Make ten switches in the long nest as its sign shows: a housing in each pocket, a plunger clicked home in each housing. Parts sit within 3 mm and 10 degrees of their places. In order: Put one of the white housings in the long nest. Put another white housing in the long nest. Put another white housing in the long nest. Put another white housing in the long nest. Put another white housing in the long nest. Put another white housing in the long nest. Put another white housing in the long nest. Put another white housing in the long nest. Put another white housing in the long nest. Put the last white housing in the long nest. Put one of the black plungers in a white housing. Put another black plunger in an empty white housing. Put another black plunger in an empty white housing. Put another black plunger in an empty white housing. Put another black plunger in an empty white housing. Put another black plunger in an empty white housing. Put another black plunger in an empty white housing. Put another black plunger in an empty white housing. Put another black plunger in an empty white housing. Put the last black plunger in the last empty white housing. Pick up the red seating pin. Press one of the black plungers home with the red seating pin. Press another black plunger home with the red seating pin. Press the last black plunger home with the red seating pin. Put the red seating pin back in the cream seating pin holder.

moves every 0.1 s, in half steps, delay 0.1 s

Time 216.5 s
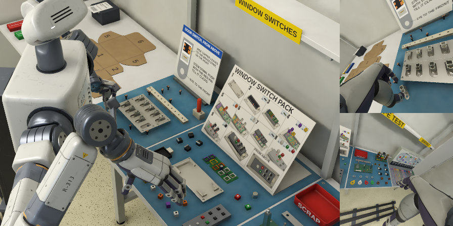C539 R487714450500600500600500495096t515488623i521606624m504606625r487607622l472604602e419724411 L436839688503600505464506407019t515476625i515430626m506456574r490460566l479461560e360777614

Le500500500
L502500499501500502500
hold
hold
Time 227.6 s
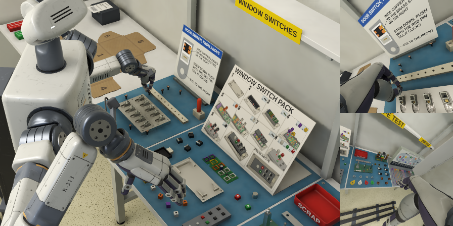C539 R487714450500600500600500495096t515488623i521606624m504606625r487607622l472604602e419724411 L476832705502600504442505419000t515462624i516442626m506456571r490459563l479461557e386789646

L470516505499536498500
L487518503499516498500t502497499m500500499r500500499
hold
hold
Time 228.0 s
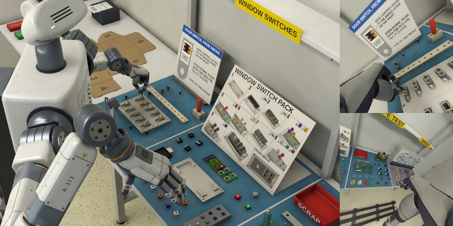C539 R487714450500600500600500495096t515488623i521606624m504606625r487607622l472604602e419724411 L469835705504600503420505440000t515463624i516442626m506456571r490459563l479461557e374776652

L500500500500500500500
hold
hold
L500504500497508505500
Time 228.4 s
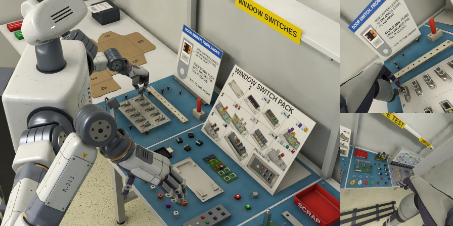C539 R487714450500600500600500495096t515488623i521606624m504606625r487607622l472604602e419724411 L468835705505600503420506440000t516463624i516442626m506456571r490459562l479461557e374775652

L501506502491514511500t499497499
L501510504485512507500e512476538
L500514506481504503500e514496519
L498516504479500500500e518512506
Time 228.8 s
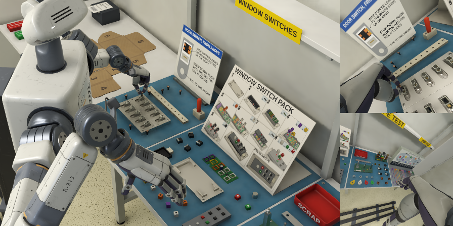C539 R488715450500600500600500495096t515488623i521606624m504606625r487607622l472604602e419724411 L468836706500600498416499445000t515463624i516442626m506456571r490459562l479461557e376771658

L501516502479500500500e519508510
L500514500486500502500e514504509
L501510502
L498506501504500499500
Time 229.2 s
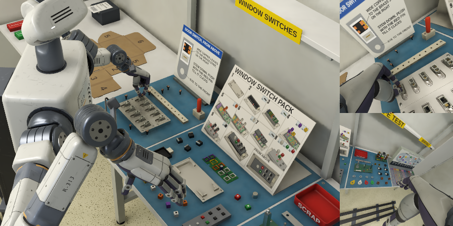C539 R488715450500600500600500495096t515488623i521606624m504606625r487607622l472604602e419724411 L468840706500599484416491446000t515463624i516443626m506456571r490459562l479461557e379773660

L498502501511500498500
L499500498517500501500
L503498497518500506500
L503500497515500505500
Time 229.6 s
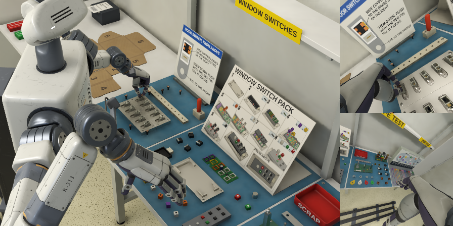C539 R487714450500600500600500495096t515488623i521606624m504606625r487607622l472604602e419723411 L468840706500600490416495446000t515463624i516443626m506456571r490459562l479461557e378774658

L502500499508500503500
L502500499504500502500
hold
L500500500
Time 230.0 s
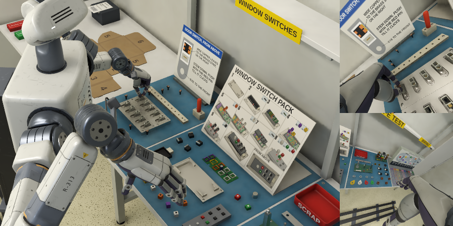C539 R488714450500600500600500495096t515488623i521606624m504606625r487607622l472604602e419723411 L469840706497600498416496445000t515463624i516443626m506456571r490459562l479461557e378775656

hold
hold
Lt500498500i500502500
Lt500501500i500501500
Lt500502500i500498500
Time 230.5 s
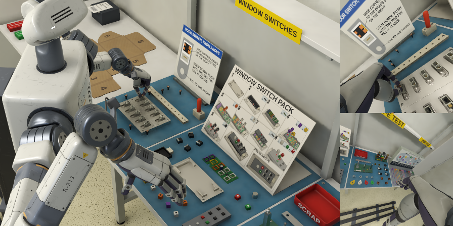C539 R488715450500600500600500495096t515488623i521606624m504606625r487607622l472604602e419723411 L469840706497600498416496445000t515463624i516442626m506456571r490459562l479461557e378776656

Lt500504500i499496500
Lt500504500i499495500
Lm500500501r500500501l500500501
Lm500500502r500500502l500500502
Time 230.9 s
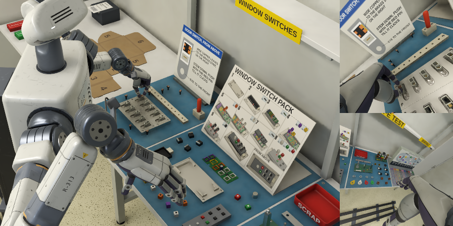C539 R488714450500600500600500495096t515488623i521606624m504606625r487607622l472604602e419723411 L469840706497600498416496445004t515467625i515439626m506456570r490459562l479461557e378776656

Li500500499m500500502
Lm500500502r500500502l500500502
hold
Lm500500501r500500502
hold
L500496500
L501486502
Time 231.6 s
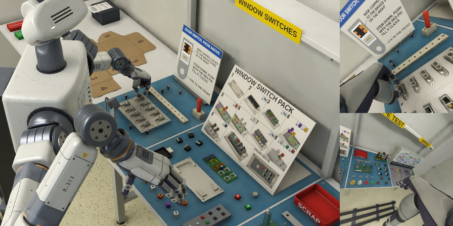C539 R488714450500600500600500495096t515488623i521606624m504606625r487607622l472604602e419723411 L469840706497600498416496445006t515468625i515438625m506456574r490459566l478461559e378776656

L515480511502496499500
L534480526502492496500
L559486547503488495500
L579494564505484493500
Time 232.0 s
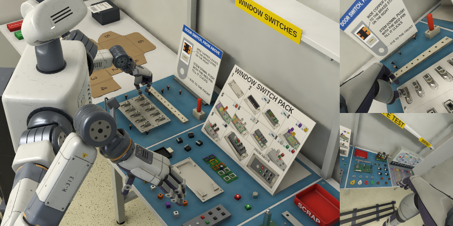C539 R487714450500600500600500495096t515488623i521606624m504606625r487607622l472604602e419723411 L471837708498600498418498443006t515468625i515438625m506456574r490459566l478461559e380776658

L593502573505480493500
L590506573505480493500
L574508560506484495500
L552512542506488495500
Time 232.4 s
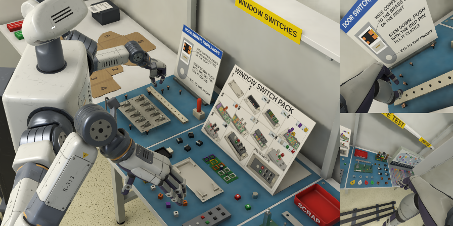C539 R488714450500600500600500495096t515488623i521606624m504606625r487607622l472604602e419723411 L488837722503600501425503434006t515468625i515438625m506456574r490459566l478461559e397781665

L527512522
L511506509
hold
L500500500
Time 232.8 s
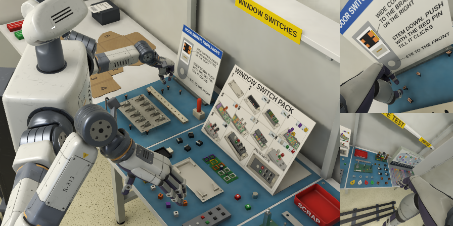C539 R488714450500600500600500495096t515488623i521606624m504606625r487607622l472604602e419723411 L495838728505600504429506430006t515468625i515438625m506456574r490459566l478461559e406783666

hold
L500502497t500501500i500498500
L503510495
L508520491t500501500i500499500
L508524493
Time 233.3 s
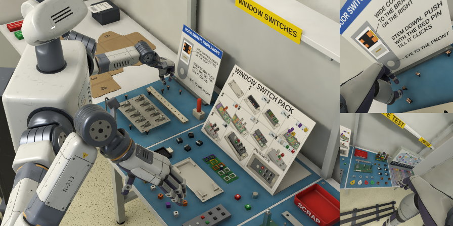C539 R487714450500600500600500495096t515488623i521606624m504606625r487607622l472604602e419723411 L496840728505600504429506430008t515469625i516437625m506456574r490459566l478461559e406783666

L505522496
L502516499
L500512500
hold
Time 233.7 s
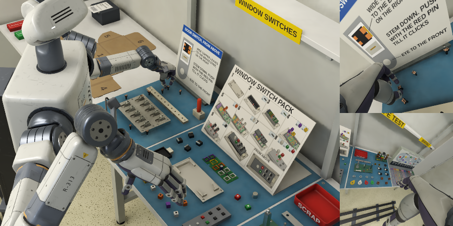C539 R488715450500600500600500495096t515488623i521606624m504606625r487607622l472604602e419723411 L497844727505600504429506430008t515469625i516437625m506456574r490459566l478461559e407785665

L500502500
L500500500500498500500
hold
hold
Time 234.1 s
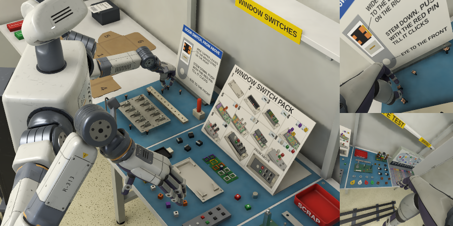C539 R488714450500600500600500495096t515488623i521606624m504606625r487607622l472604602e419723411 L497844727505600504429506429008t515469625i516437625m506456574r490459566l478461559e408785665

hold
Lt500494500i500504501
hold
Lt500494500i500505500
Lt500495500i501507500
Lt500495500i501507500
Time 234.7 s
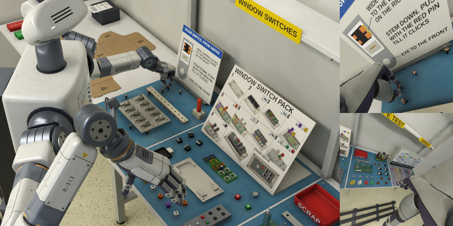C539 R488714450500600500600500495096t515488623i521606624m504606625r487607622l472604602e419723411 L497844727505600504429506429000t515464625i516441626m506456574r490459566l478461559e408785665

Lt501497499i501504499r500500499
L497490497i501503497m500501499r500500498l501500499
L492472491500502500500m500501498r500500497l501500498
L478452472500504500500i500502498m500500497
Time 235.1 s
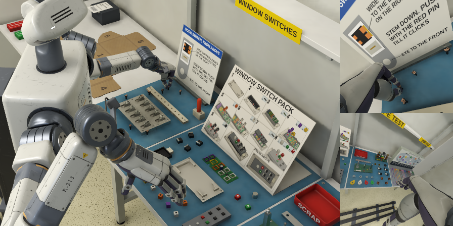C539 R487715450500600500600500495096t515488623i521606624m504606625r487607622l472604602e419723411 L497844727505600504429506429000t515464625i516444627m506456574r490459566l478461559e408785665

L457440445500508500500l500500498
L435448419500512500500
L420470400498514501500
L419494398498514501500
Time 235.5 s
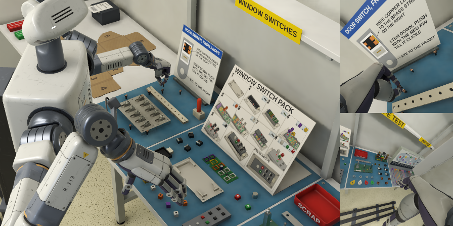C539 R488714450500600500600500495096t515488623i521606624m504606625r487607622l472604602e419723411 L491834719505600504427506432000t515463625i516443626m506456571r490459563l479461557e395783661

L428506409498514501500
L447512433498512501500
L469518461
L487518482
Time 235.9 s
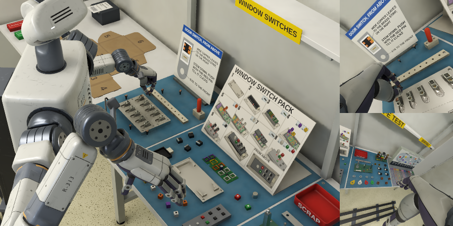C539 R487715450500600500600500495096t515488623i521606624m504606625r487607622l472604602e419723411 L476833699505600504420506440000t515463625i516443626m506456571r490459563l479461557e378781650

hold
hold
hold
hold
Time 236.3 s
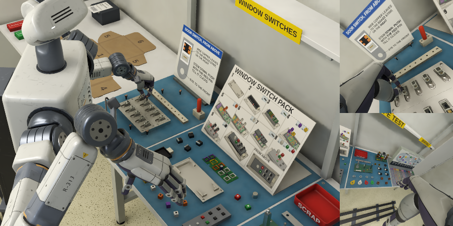C539 R488714450500600500600500495096t515488623i521606624m504606625r487607622l472604602e419723411 L474835697504600503420505441000t515463625i516443626m506456571r490459563l479461557e377781648

L501502502498504510500
L504506502494508521500
L507510502498508525500
L506514500503502521500
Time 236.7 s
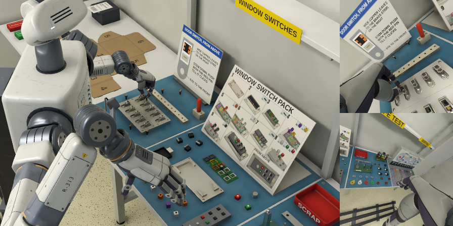C539 R487715450500600500600500495096t515488623i521606624m504606625r487607622l472604602e419723411 L474836697496600501418497443000t515463625i516443626m506456571r490459563l479461557e378780652

L504518499507500520500
L502516499509500519500
L502514499507500515500
L502510499502500506500
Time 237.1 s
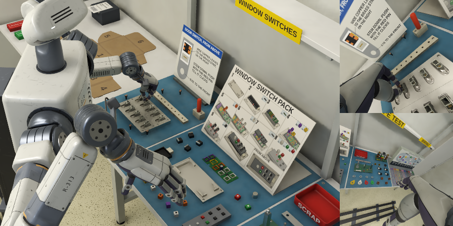C539 R487715450500600500600500495096t515488623i521606624m504606625r487607622l472604602e419723411 L474839697482598505418488443000t515463625i516443626m506456571r490459563l479461557e384780656

L503506500499500496500e497496500
L500502500496500490500
L497502500494500487500
L498500501490500485500
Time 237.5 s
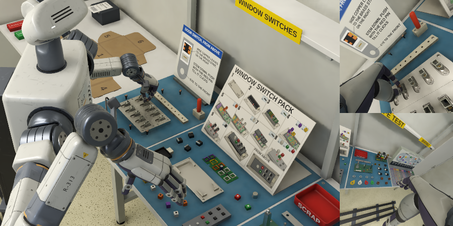C539 R488714450500600500600500495096t515488623i521606624m504606625r487607622l472604602e419724411 L475840697484599505418489443000t515463625i516443626m506456571r490459563l479461557e384780657

L498500504491500489500t499497499r500500499
L500500503493500492500
L498500501
hold
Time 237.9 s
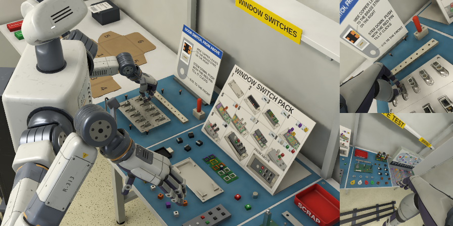C539 R487715450500600500600500495096t515488623i521606624m504606625r487607622l472604602e419724411 L474840697491600499418492444000t515463625i516443626m506456571r490460563l479461557e382779656

hold
hold
hold
hold
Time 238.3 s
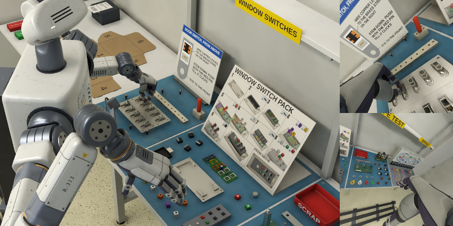C539 R487715450500600500600500495096t515488623i521606624m504606625r487607622l472604602e419724411 L474840697492600499418493444000t514463624i516443626m506456571r490460562l479461557e381779655

Lt500498500i500502500
Lt501500500i500501500
Lt500502500i500498500
Lt500504500i500496500
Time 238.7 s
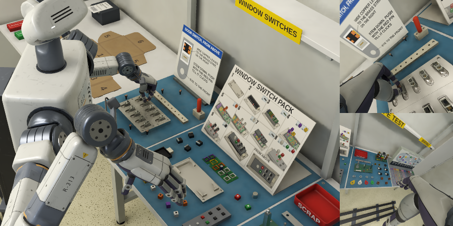C539 R488714450500600500600500495096t515488623i521606624m504606625r487607622l472604602e419724411 L474840697492600499418493444000t515464625i516442626m506456571r490460562l479461557e381779655

Lt500505500i500495500
Li499496500m500500501r500500501l500500501
Lm500500502r500500502l500500502
hold
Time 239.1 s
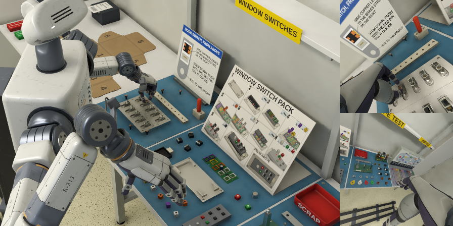C539 R488714450500600500600500495096t515488623i521606624m504606625r487607622l472604602e419724411 L474840697492600499418493444007t514469625i515437626m506456572r490460563l479461557e381779655

Li500500499m500500502r500500502l500500502
hold
Lr500500501
Lm500500501
L498490501500498500500
L497474503500492500500
L485466507500478497500
